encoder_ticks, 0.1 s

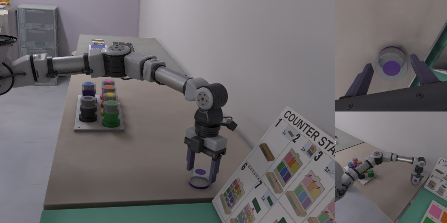R joints 3 99 98 67 79 87 90, 760 -372 37, 0 0 -100, 38 -93 0, 72. Torso joints 546. Base. Camera 311 -1130 544, 37 86 -36, 93 -37 8
2077,3170,3159,2806,2945,3034,3069,72,546,0,0,2048

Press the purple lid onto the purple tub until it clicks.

2077,3159,3166,2809,2953,3021,3067,72,546,0,0,2048
